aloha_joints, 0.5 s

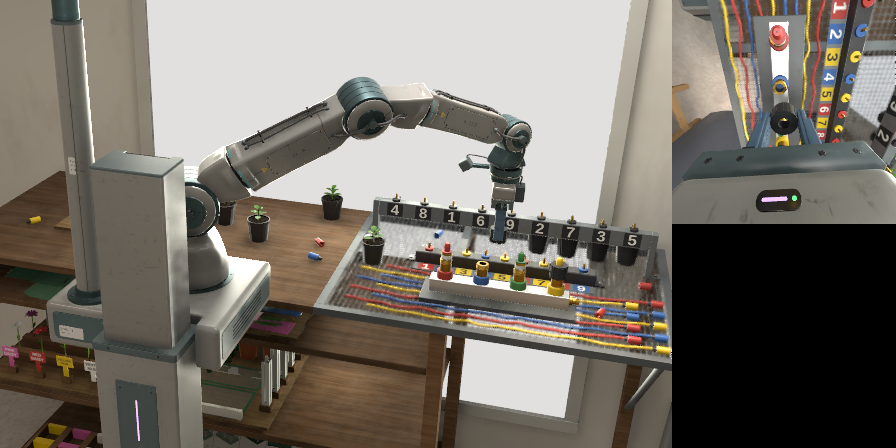R joints 69 56 21 56 -19 71 -144, 401 -577 171, -1 1 -100, 100 7 -1, 36. Torso joints 597. Base. Camera -1425 -670 962, 89 22 -40, 26 -97 3
[1.197, 0.983, 0.363, 0.979, -0.323, 1.240, -2.520, 0.33, 0.597, 0.000, 0.000, 0.000]

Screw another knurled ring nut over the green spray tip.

[1.180, 1.173, 0.356, 0.594, -0.344, 1.413, -2.671, 0.23, 0.597, 0.000, 0.000, 0.000]
